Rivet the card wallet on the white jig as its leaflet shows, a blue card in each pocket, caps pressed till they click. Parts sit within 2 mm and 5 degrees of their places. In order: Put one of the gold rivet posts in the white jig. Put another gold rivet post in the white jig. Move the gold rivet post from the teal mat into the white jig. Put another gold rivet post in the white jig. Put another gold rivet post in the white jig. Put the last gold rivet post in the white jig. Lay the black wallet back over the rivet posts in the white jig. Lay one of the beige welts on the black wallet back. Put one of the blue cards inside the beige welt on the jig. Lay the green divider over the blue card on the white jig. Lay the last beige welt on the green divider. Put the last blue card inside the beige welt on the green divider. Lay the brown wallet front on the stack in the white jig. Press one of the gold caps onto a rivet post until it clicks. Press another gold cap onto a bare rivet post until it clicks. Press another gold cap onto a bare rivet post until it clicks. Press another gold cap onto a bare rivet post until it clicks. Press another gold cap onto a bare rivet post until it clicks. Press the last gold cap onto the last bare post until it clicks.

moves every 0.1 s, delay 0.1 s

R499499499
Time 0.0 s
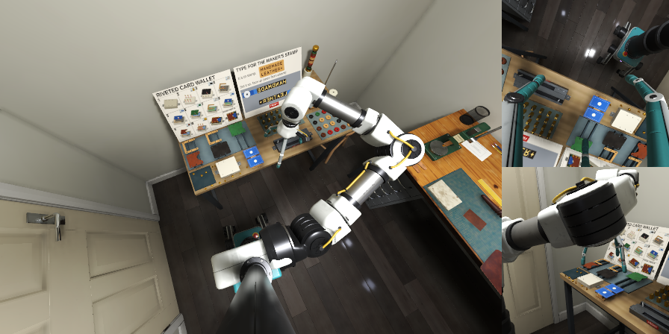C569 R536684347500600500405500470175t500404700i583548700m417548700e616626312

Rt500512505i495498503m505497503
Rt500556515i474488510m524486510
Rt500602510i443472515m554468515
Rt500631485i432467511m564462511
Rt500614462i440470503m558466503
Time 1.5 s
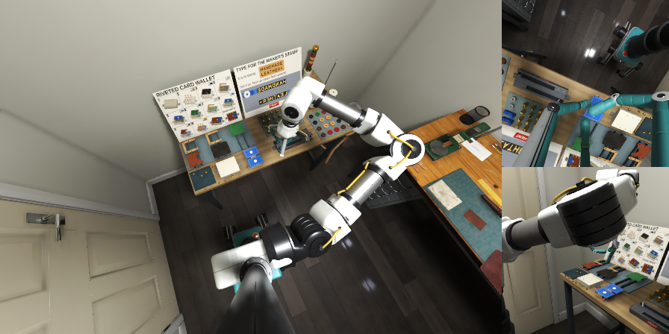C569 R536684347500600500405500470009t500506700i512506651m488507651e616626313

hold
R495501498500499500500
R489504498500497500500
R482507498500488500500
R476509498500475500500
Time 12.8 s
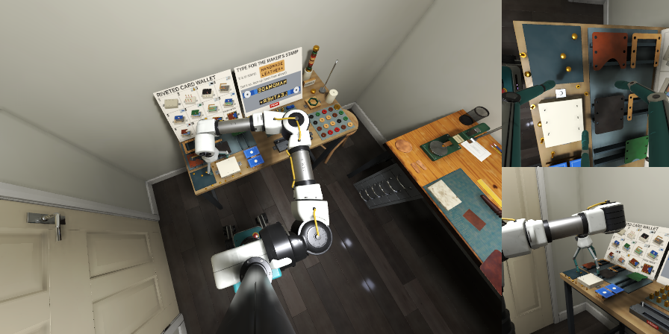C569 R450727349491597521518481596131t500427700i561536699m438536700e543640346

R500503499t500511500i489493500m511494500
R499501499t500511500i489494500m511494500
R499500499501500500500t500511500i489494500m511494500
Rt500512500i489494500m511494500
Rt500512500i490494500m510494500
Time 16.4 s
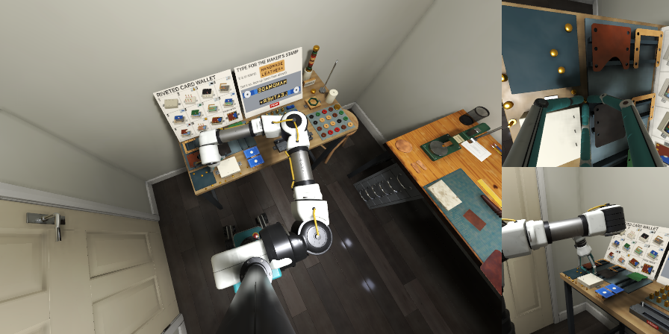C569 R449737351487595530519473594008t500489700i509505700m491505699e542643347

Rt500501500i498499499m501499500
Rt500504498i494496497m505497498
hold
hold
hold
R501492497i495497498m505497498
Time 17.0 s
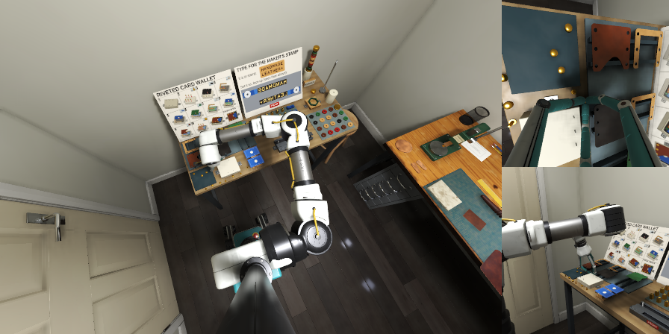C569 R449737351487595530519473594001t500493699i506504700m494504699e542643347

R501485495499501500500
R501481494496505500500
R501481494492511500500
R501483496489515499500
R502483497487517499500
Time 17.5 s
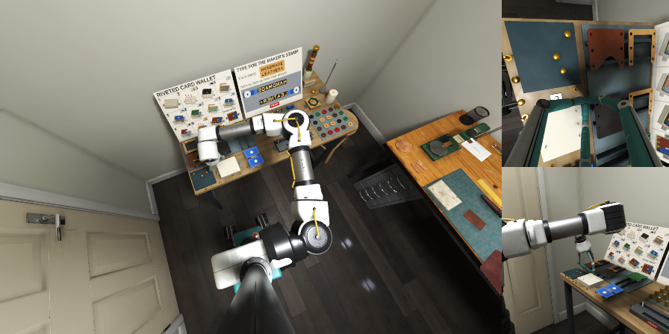C569 R450731350489596525527479594001t500493699i506504700m494504699e543641346

R504485496487518498500
R507488497488518498500
R509492497488518497500
R511497498489518497500
R509502499490515497500
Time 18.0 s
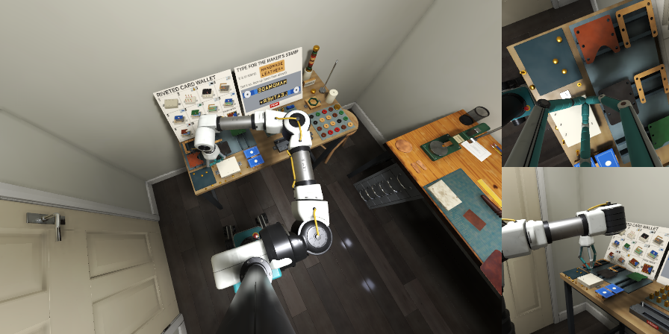C569 R453726347497600508551495586001t500493699i506504700m494504699e543642347

R505505499493512497500
R502505499496507498500
hold
hold
hold
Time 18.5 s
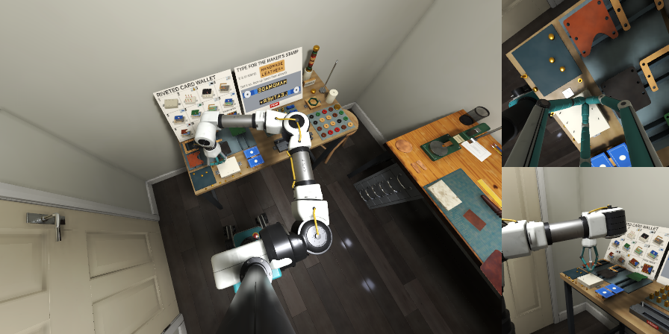C569 R455728347500600500562500578001t500493699i506504700m494504699e544645347

R500499498506500499500
R499498496512500499500
R499498493517500498500
R499499493519500497500
R499500494518500497500
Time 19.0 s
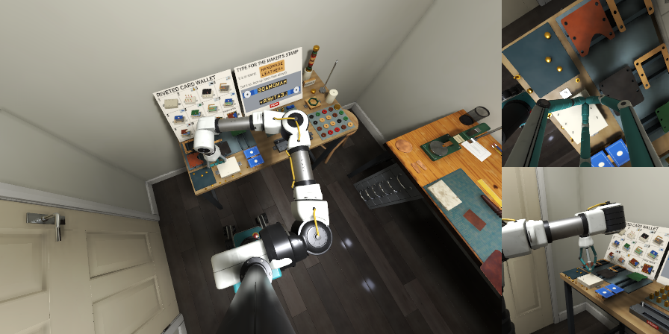C569 R455728347502599514562488577001t500493699i506504700m494504699e542641346

R499501495515500498500
R499500496509500499500
R500500498
hold
hold
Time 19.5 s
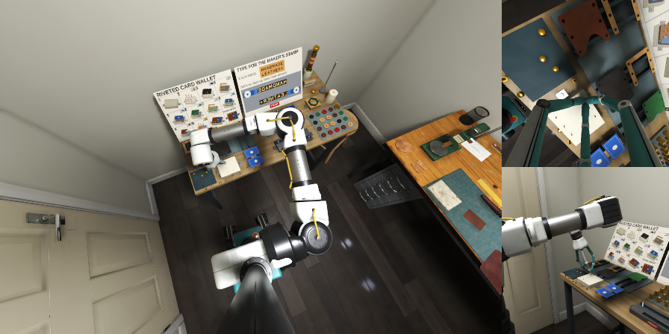C569 R456728347504595530562474574001t500493699i506504700m494504699e536636345

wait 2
R499500499
hold
R499501499t500503499m506496497
hold
R500501499
R500501498
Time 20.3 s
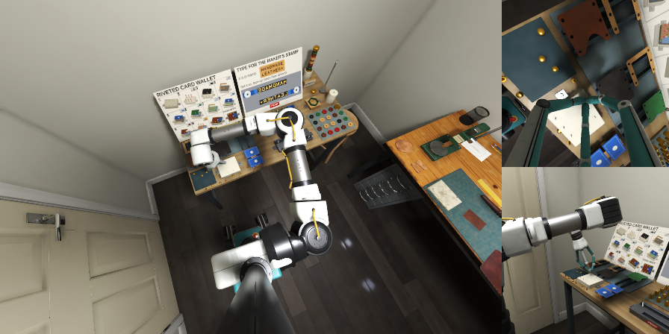C569 R456728347504595530562474574001t500493699i506504700m494503699e536637345

R500502498m504498499e498498499
R499502499t500503499i496497498m502499500e500500500
R499502499501500500500e499501500
R499502499e499501500
R500501499e500501500
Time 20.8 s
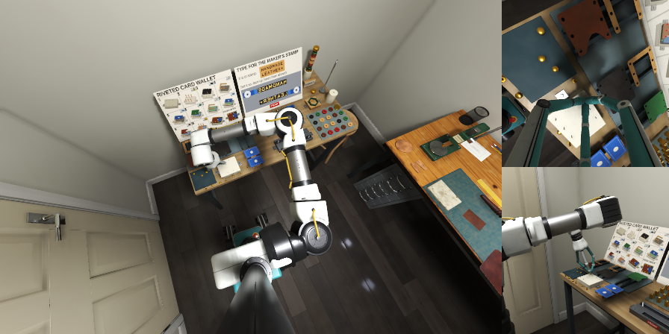C569 R456729347504595530562474574000t500494699i505503699m495503699e536637345

hold
hold
R499498499i498499499m502499499
R499497499t500501500i499500500m500499500
Rt500499500i501500500m499500500
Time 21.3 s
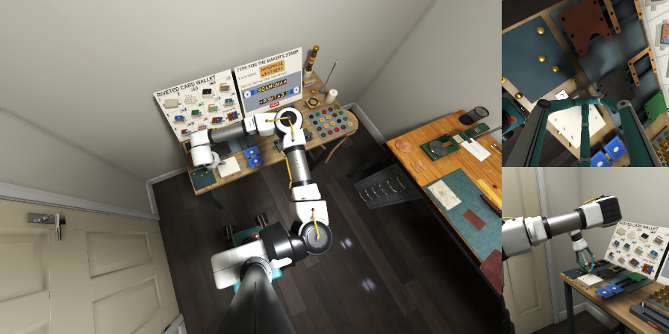C569 R455730347504595530562474574000t500495699i504502698m495502699e535637345

Rt500495500i504502500m496503500
R500498499t500493500i505504500m495504500
Ri505503501
Rt500497501m497502501
R499498498500501500500t500501501i500500501m501500501
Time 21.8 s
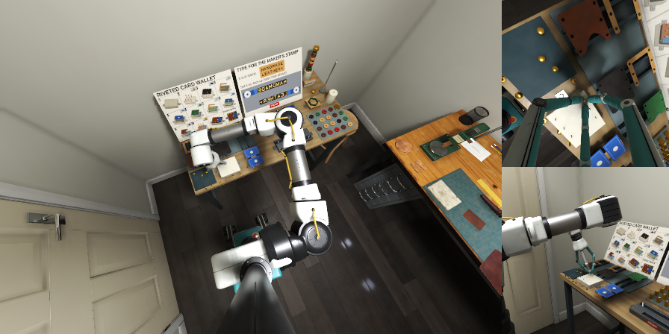C569 R455729347504595530562474574011t500488699i510506699m490506699e536636345

R500494496500505501500t500503499i495497498m505498498
R501490492500512503500t500502500i498499500m502499500
R505491482500522506500
R508494471500530508500m498501501
R512497463500536508500i501501500
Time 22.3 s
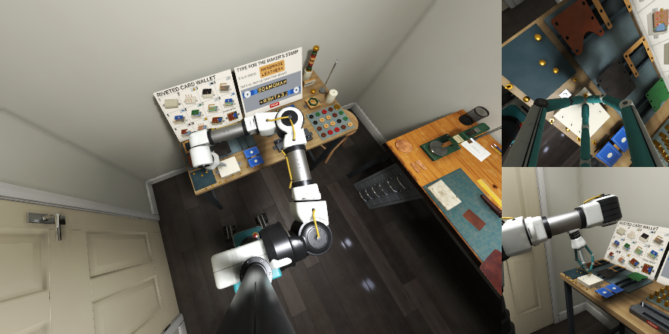C569 R457727343505595530575477562007t500490699i509505700m491505699e536635345

R512499460500538508500
R513499460500539508500
R512500461500538508500e496503500
R511504468500534507500e497503500
R509509476500529506500e499506501
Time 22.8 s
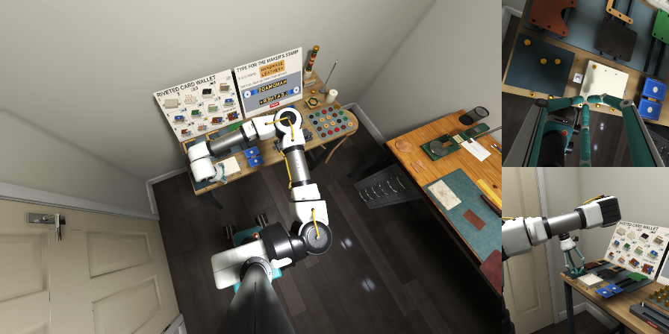C569 R462727328508596526598487516008t500490700i509505699m491505699e534636345

R506511486500521504500e499509501
R503511494500513502500
R501507499500507501500
hold
hold
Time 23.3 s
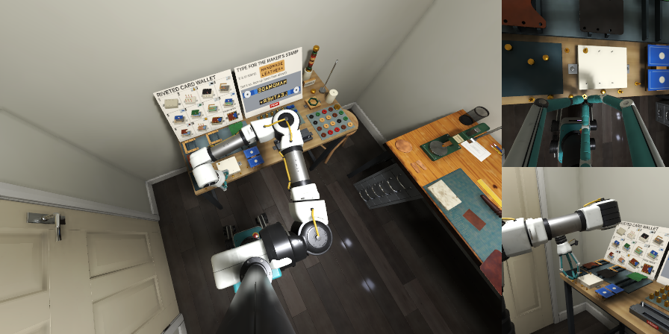C569 R465731322510597524599494486009t500490700i509505699m491505699e533639345

hold
R499503500
R500507500
R500511501
R501513502
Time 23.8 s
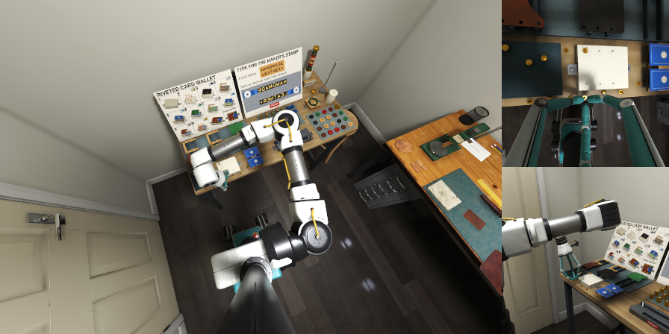C569 R465733322510597524599494485009t500490700i509505699m491505699e533640346

R501511502
R500508501
R499504500
hold
hold
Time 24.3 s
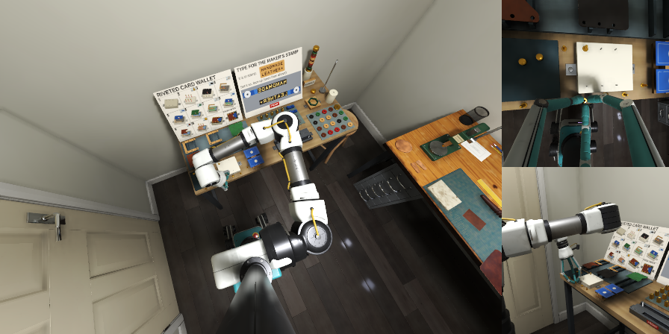C569 R465737323510597524599494485009t500490700i509505699m491505699e534643346

hold
Rt500503500i498499500m502499500
Rt500505500i496498500m504498500
Rt500505500
Rt500505500i496497500m504498500
Rt500503498i496497498m504497498
Rt500504498i494496497m505496497
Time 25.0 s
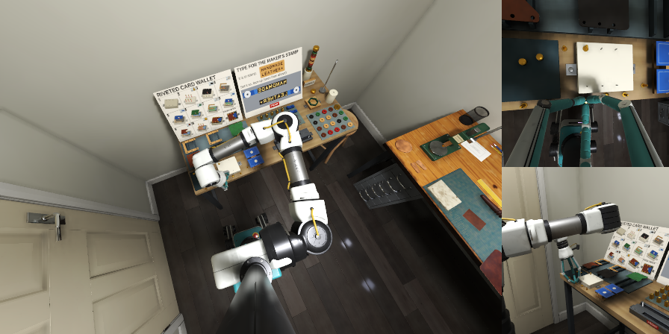C569 R465737323510597524599494485003t500493700i507505700m493504700e534643346

hold
Ri495497498m505498498
Ri495498498
hold
hold
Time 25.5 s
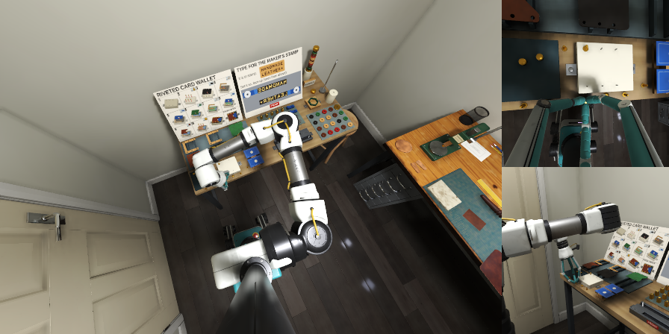C569 R465737323510597524599494485002t500494699i507504699m493504699e534643346

R499492497
R498484496
R498478494498505502500
R498476495496510504500
R498477500494515506500
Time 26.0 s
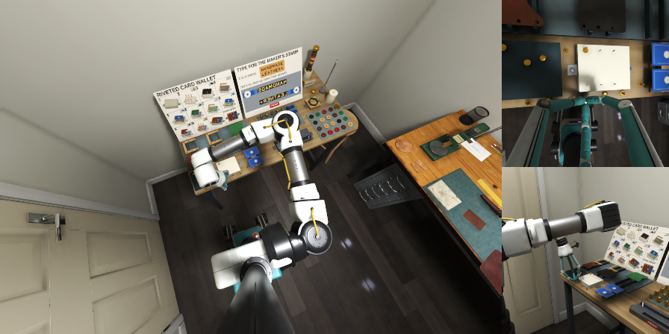C569 R465734323509597524599494485002t500494699i507504699m494504699e534641346

R497480506493517506500
R497487513492519506500
R497494518491519506500
R497499521491519506500
R497501521492519505500
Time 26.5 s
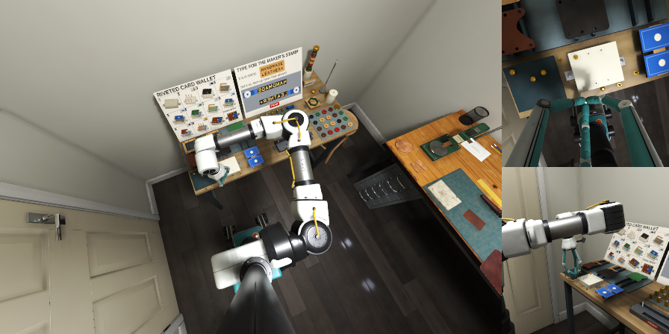C569 R463726325505599510591500460002t500494699i506504699m494504699e543641347

R498504516493516504500
R499506509495511502500
R499504503498506501500
hold
R499500499
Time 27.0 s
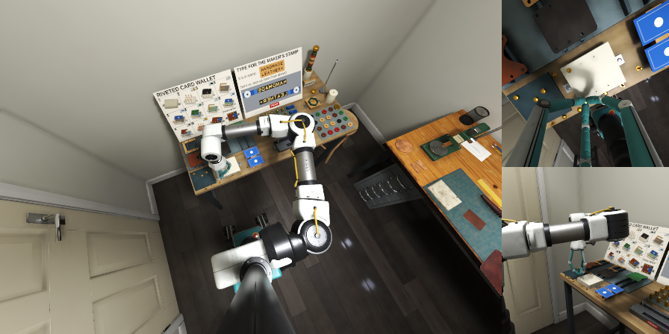C569 R462728331501600500581500442002t500494699i506504699m494504699e549646347

hold
R499499499500500500500
R499499499
R499500499t500503499i495496498
R498502500
R498502500
R499502499
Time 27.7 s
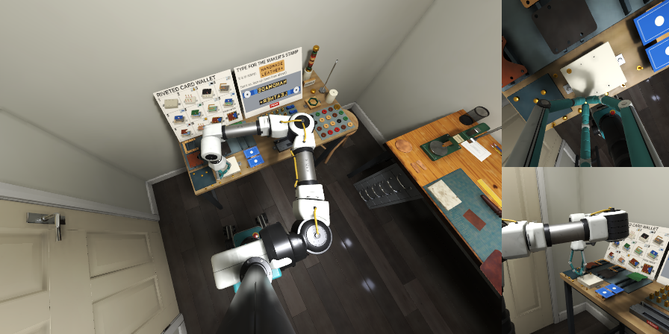C569 R462728331500600500580500440002t500494699i507504699m494504699e548647347

hold
R500501499
R499501499
R499502499
R499502499
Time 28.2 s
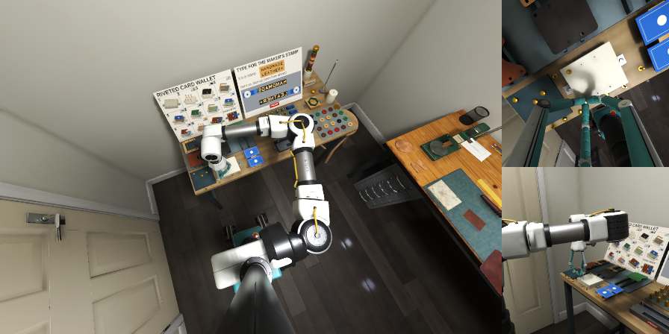C569 R462729331500600500580500441002t500494699i507504699m494504699e548647347

R500503499
R500503499
R499503499
hold
hold
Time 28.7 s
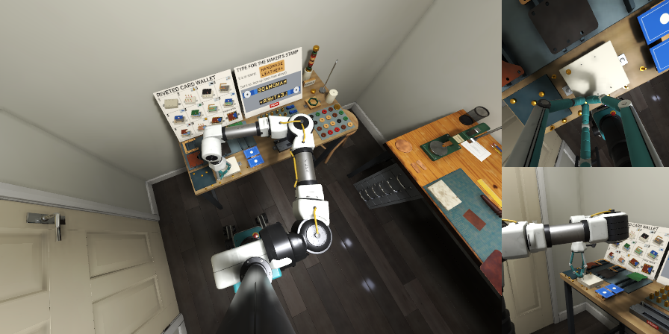C569 R462731331500600500580500441002t500494699i507504699m494504699e548648347

hold
Rt500502499i496498498m503497499
Rt500501500i499499500m501499500
Rt500499500i501500500m500501500
Ri501501500m499501500
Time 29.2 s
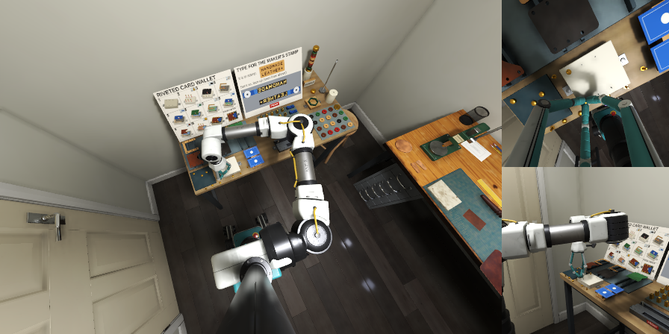C569 R462731331500600500580500441002t500494699i507504699m493504700e548648347

Rt500498500i502501500m499501500
Rt500497500i502501500m498501500
R500499498t500496500i503502500m497502500
Rt500496500
Rm498501500
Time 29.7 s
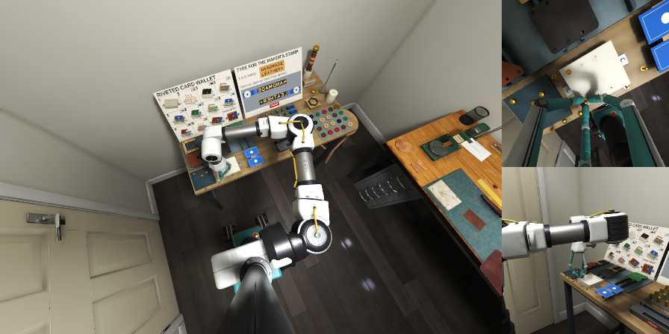C569 R462731331500600500580500441009t500490699i510505699m491506700e548648347

hold
Rt500499500
hold
hold
R499501499
R499502499
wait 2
